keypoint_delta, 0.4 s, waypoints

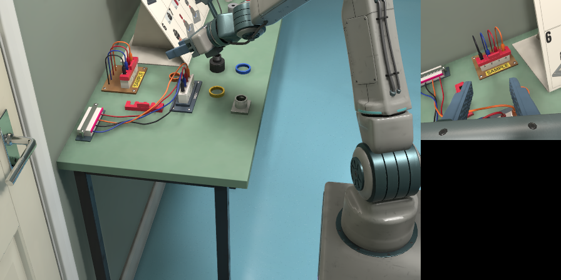R -109 928 1465, -77 54 35, 47 10 88, 50. Base. Camera 1066, -2 64 77, 100 3 0

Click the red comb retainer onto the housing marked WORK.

R443482473513523528566534524 B500500500
